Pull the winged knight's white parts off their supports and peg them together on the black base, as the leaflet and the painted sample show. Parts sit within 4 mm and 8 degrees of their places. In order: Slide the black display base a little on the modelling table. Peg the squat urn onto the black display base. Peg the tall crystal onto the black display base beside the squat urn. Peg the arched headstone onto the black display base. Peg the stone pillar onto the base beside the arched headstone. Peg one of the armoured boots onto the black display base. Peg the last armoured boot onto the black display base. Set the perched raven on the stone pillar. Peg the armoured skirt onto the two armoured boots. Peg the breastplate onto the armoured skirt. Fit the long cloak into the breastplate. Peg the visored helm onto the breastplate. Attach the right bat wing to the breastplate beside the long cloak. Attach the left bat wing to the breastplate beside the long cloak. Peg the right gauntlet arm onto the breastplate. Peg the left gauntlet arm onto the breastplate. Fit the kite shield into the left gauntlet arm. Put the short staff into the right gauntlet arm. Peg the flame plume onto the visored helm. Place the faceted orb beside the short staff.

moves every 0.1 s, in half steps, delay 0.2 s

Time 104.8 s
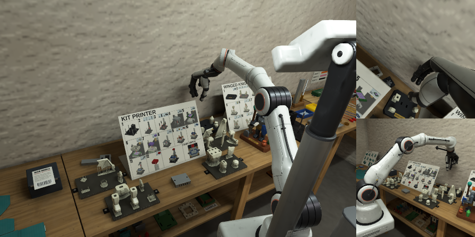C530 R538640572498600504439496579033t521539677i534593678m509594678r486557594l470555584e588589446

R472448419
R467476403497502499500
R465504398497502499500
R466518400497502499500
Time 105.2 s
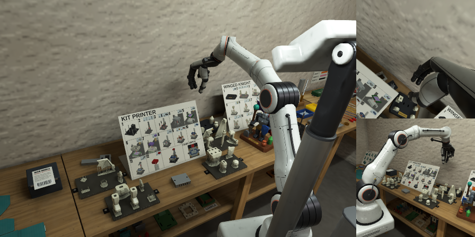C530 R532629556498600504440496580033t521539677i534593678m509594678r486557594l470555584e588578431

R466526400497502499500
R466526400
R466526400498502501500
R468526401498502501500
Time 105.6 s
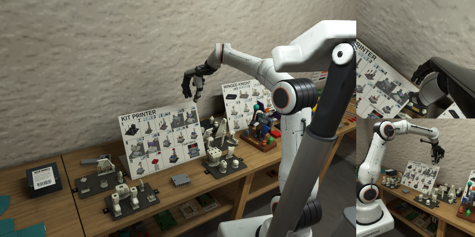C530 R524634534499600504442496581033t521539677i534593678m509594678r486557594l470555584e590569413

R468528399497502499500
R466528400497502499500
R464528400497502499500
R465526402
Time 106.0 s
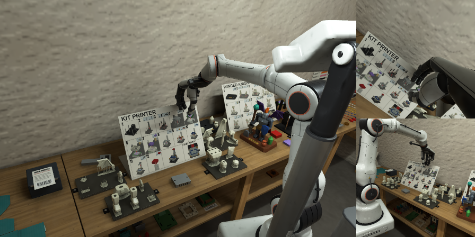C530 R515641510499600504444496582033t521539677i534593678m509594678r486557594l470555584e594565398

R461528403498502501500
R458528407498502501500
R454530408497502499500
R448530408497502499500
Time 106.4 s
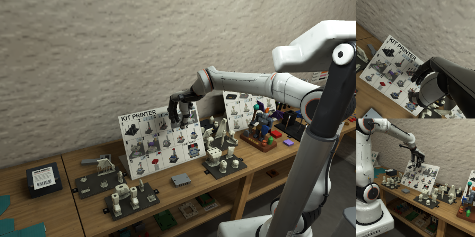C530 R506647489499600504445496583033t521539677i534593678m509594678r486557594l470555584e599564389

R444530411496502501500
R444530416496502501500
R441530419
R434532419498502501500
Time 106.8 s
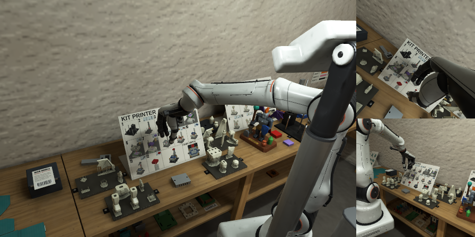C530 R494654470499600503446497584033t521539677i534593678m509594678r486557594l470555584e600564387

R435532421
R434530423498502501500
R433530421
R433532421496502501500
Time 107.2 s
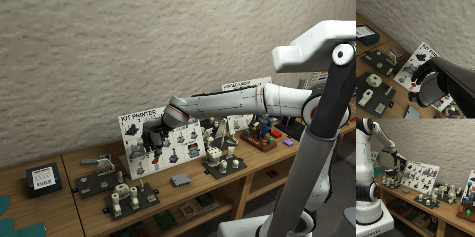C530 R478661453499600502448498585033t521539677i534593678m509594678r486557594l470555584e593564389

R436532423
R434530423
R434532423498500501500
R439532426498502501500
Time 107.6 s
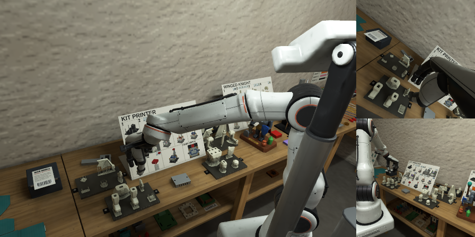C530 R465667438499600501449499586033t521539677i534593678m509594678r486557594l470555584e582566390

R447530438
R458526451
R472520467
R484514478
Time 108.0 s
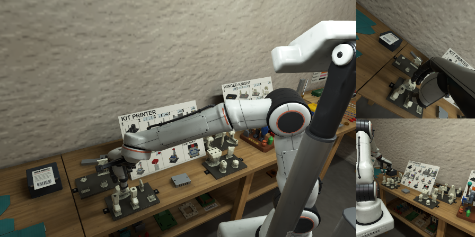C530 R453674424500600501450499586033t521539677i534593678m509594678r486557594l470555584e570570389

R495506491
hold
R503498501
hold
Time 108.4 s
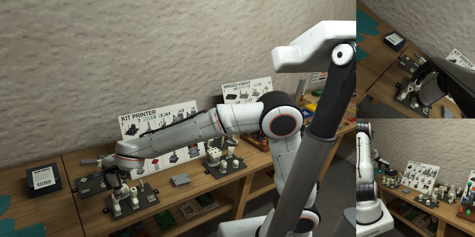C530 R451676421499600500449499586033t521539677i534593678m509594678r486557594l470555584e568571388

hold
hold
R503498501
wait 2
R503516501
R503534501
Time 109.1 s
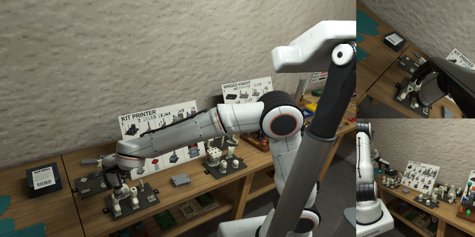C530 R451677421499600500449499586033t521539677i534593678m509594678r486557594l470555584e568571388

R503542501
R501534502
R503520501
hold
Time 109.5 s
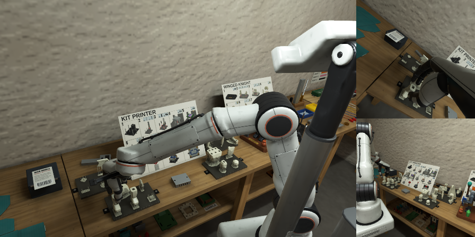C530 R451685422499600500449500586033t521539677i534593678m509594678r486557594l470555584e565572388

hold
hold
Rt500506499i500496500m500496500
hold
Rt500505500i500496500m500496500
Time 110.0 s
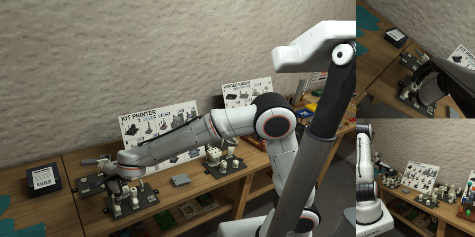C530 R451685422499600500449499586031t521540677i534593678m509593678r486557594l470555584e564572388

Rt500503500i500496500m500496500
Rt500498500i500496500m500496500
Ri500496500m500495500
Ri500501500m500495500
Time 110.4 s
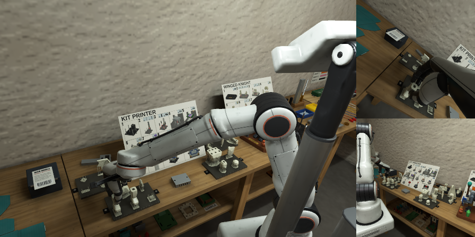C530 R451685422499600500449499586022t521544677i534588678m509587678r486557594l470555584e564572388

Rt501505499i499498499m500499499r500500499
Rt501514497i499495498m500497498r500500496l500501497
Rt501514497l501501496
Rt501513496i499493498m500495497r500500496
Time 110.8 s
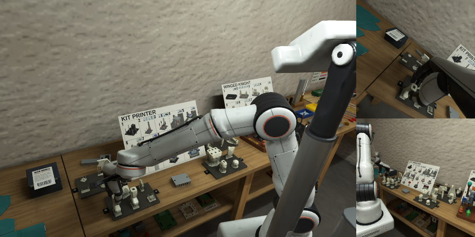C530 R451685422499600500449499586020t522545676i533587678m509585677r486557593l470555583e564572388

Rt501513496m500494497r500500496l501501496
Rt501513496i499492498m500493497r500500496
Rr500501496l500501497
Rm499494498r500501496l500501497
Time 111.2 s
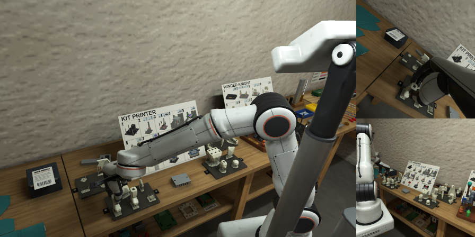C530 R451685422499600500449499586019t521546676i534586678m509585677r486557587l470557578e564572388

R502490499
R502476499t502514497r499501496l500501497
R502464499
R502460499
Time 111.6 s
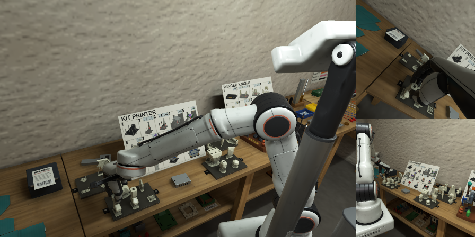C530 R451684422499600500449499586018t521546676i534586678m508585677r486558583l470558575e565572388

R500468500r500502498l500501498
R500484500
hold
R503498501
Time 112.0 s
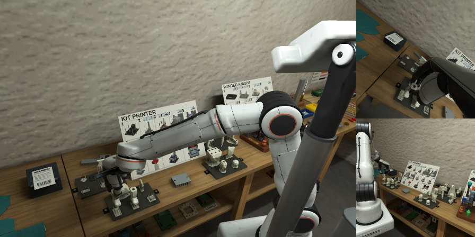C530 R451677421499600500449499586018t521546676i534586678m508585677r486560580l469560572e567571388

hold
R505486502
R510464505
R524442515
R546434531t503515496i498491497r499501499
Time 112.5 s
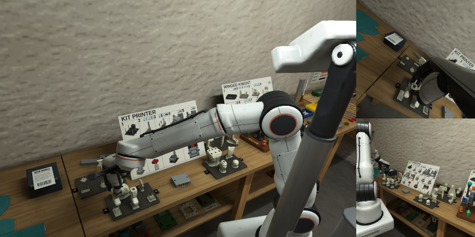C530 R451675422499600500449499586018t521546676i534586678m508585677r486560580l469560572e569570388

R568440544
R581452553t503516495m500494498
R587466557t503518494i498489496m500493497r500501500
R586474561500498500500t503520493i498488496m500492497
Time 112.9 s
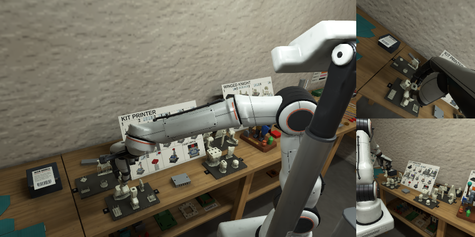C530 R465661431498600500449499586018t521546676i534586678m508585677r485561579l469560572e584566389

R583474569
R578474575
R573474579
R569474580
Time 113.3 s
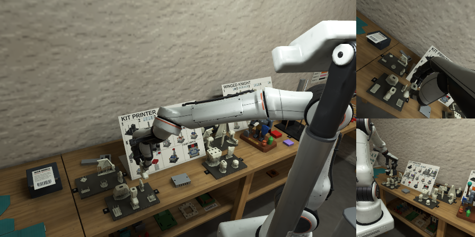C530 R482656445498600500448499586017t521547676i534586678m509585677r486561579l469560572e599564387

R564472584501500497500
R559472588
R556470591502498499500
R554472591
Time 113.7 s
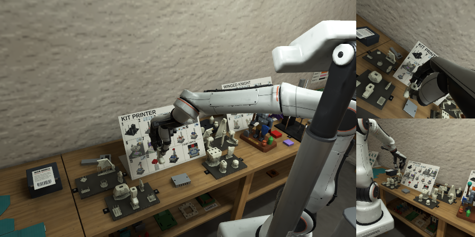C530 R495651461499600500448499585017t521547676i534586678m509585677r486561579l469560572e604564384

R557472593
R554472589500500500500
R554470591
R554472591502500499500
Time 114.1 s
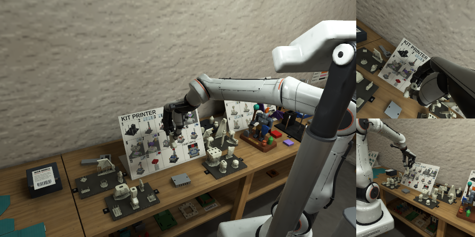C530 R508645484498600499447500585017t521547676i534586678m509585677r486561579l469560572e602564385

R554472591
R554472591502498499500
R554472589
R552472592
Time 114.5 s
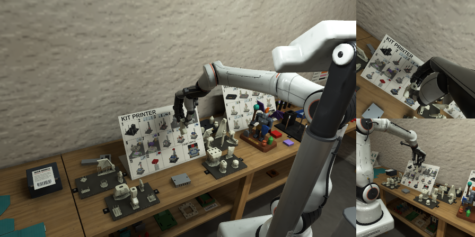C530 R518639501499600499447500585017t521547676i534586678m509585677r486561579l469560572e598564392

R551472593
R551474593502500499500
R547474594
R544474597
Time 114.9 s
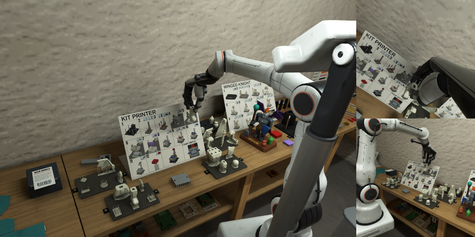C530 R531633524499600499446500584017t521547676i534586678m509585677r486561579l469560572e594566404

R541476596503498501500
R539478597
R535478596
R529482592500500500500
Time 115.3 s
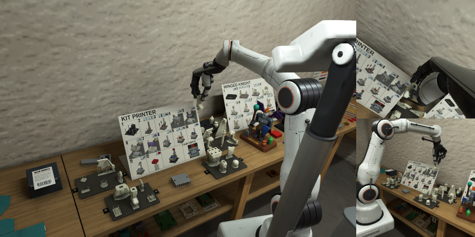C530 R539628546499600499445500583017t521547676i534586678m509585677r486561579l469560572e591573422

R527486586
R523498579
R520506571503500501500
R519522568
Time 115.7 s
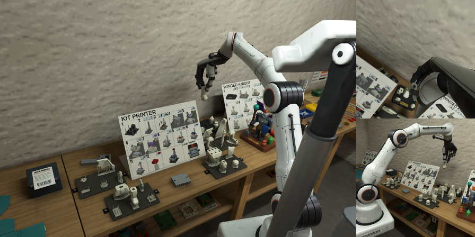C530 R545626565499600498445501583017t521547676i534586678m509585677r486561579l469560572e590586443

R517550564
R514576554
R510594537
R505600520503498501500
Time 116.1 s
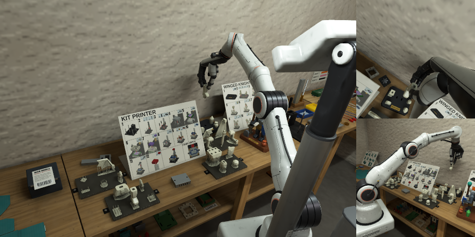C530 R549634577499600498444501583017t521547676i534586678m509585677r486561579l469560572e589601457

R502604506
R500604500
R501604496
R501598496t504519494i497487496m500493497
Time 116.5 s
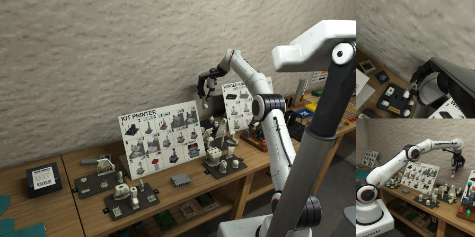C530 R549660582499600498443501582017t521547676i534586678m509585677r486561579l469560572e590600456

R501584497
R499562498
R499542496500500500500
R501524496
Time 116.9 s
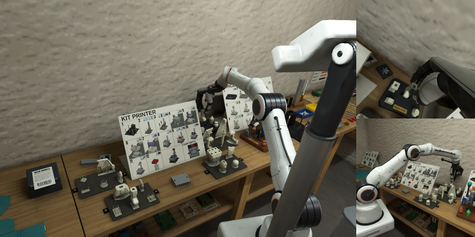C530 R550677582499600499443500582018t522547676i533586678m509585677r486561579l469560572e590601457

R501510497
hold
hold
hold
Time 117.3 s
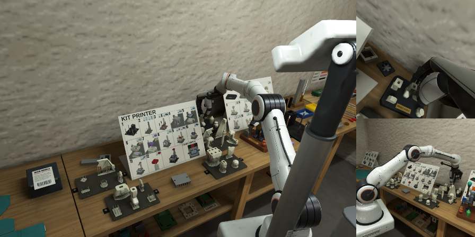C530 R549682582499600499443501582018t522547676i533586678m509585677r486561579l469560572e590601457

hold
R501496497
R501496496
hold
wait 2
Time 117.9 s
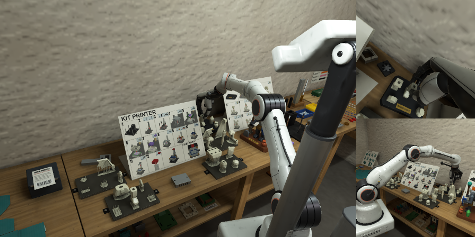C530 R549682581499600499443500582018t522547676i533586678m509585677r486561579l469560572e590601457

R499500498501500502500
R499504498
R502506499
R502504499
hold
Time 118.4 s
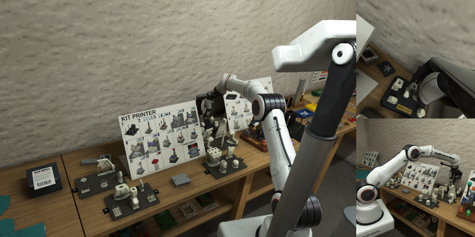C530 R549683581498600499443500582018t522547676i533586678m509585677r486561579l469560572e590601457

R501500497
hold
hold
R499500498
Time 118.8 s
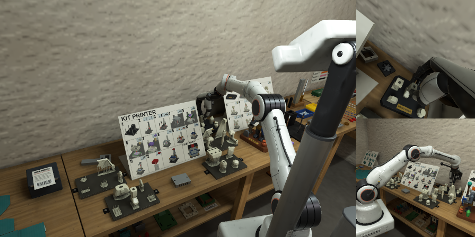C530 R549683581498600499443500582018t522547676i533586678m509585677r486561579l469560572e590601457

hold
R501500497
R501500497
R501500497
